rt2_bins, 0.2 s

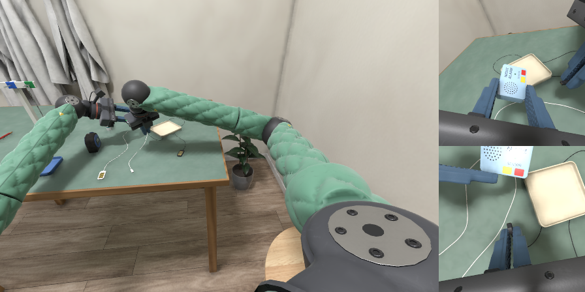R 835 -309 64, 43 -16 -89, -1 -99 17, 6. L 933 -301 103, -11 -91 -39, -81 31 -50, 39. Camera 129 -65 456, 61 -56 -56, -68 -73 0

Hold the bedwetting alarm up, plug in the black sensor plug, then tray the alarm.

0 132 128 129 134 122 100 254 128 128 128 128 128 128 187
